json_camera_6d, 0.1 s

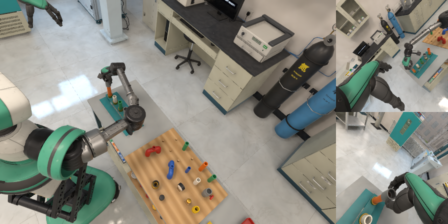R -385 -197 1191, -16 55 82, -69 -66 30, 27, tips 15 25 124, 23 67 125, 6 66 125, -10 43 56, -22 42 51. L -550 -394 836, -15 56 82, -91 24 -33, 96, tips 15 12 123, 21 -106 124, 4 -106 125, -13 -107 122, -28 -104 102. Base. Camera 1111, 15 -56 -82
{"right": {"position": [-0.385, -0.197, 1.191], "rotation": [-0.709, 0.512, -0.486, -0.686, -0.660, 0.305], "gripper": 0.027, "thumb": [0.015, 0.025, 0.124], "index": [0.023, 0.067, 0.125], "middle": [0.006, 0.066, 0.125], "ring": [-0.010, 0.043, 0.056], "little": [-0.022, 0.042, 0.051]}, "left": {"position": [-0.550, -0.394, 0.836], "rotation": [0.379, 0.796, -0.472, -0.914, 0.240, -0.328], "gripper": 0.096, "thumb": [0.015, 0.012, 0.123], "index": [0.021, -0.106, 0.124], "middle": [0.004, -0.106, 0.125], "ring": [-0.013, -0.107, 0.122], "little": [-0.028, -0.104, 0.102]}, "base": [0.000, 0.000, 0.000]}

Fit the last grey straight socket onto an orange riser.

{"right": {"position": [-0.386, -0.195, 1.195], "rotation": [-0.708, 0.512, -0.485, -0.686, -0.660, 0.305], "gripper": 0.012, "thumb": [0.016, 0.036, 0.122], "index": [0.023, 0.062, 0.124], "middle": [0.006, 0.061, 0.123], "ring": [-0.010, 0.043, 0.055], "little": [-0.021, 0.042, 0.051]}, "left": {"position": [-0.550, -0.394, 0.836], "rotation": [0.379, 0.796, -0.472, -0.914, 0.241, -0.328], "gripper": 0.096, "thumb": [0.015, 0.012, 0.123], "index": [0.021, -0.106, 0.124], "middle": [0.004, -0.106, 0.125], "ring": [-0.013, -0.107, 0.122], "little": [-0.028, -0.104, 0.102]}, "base": [0.000, 0.000, 0.000]}
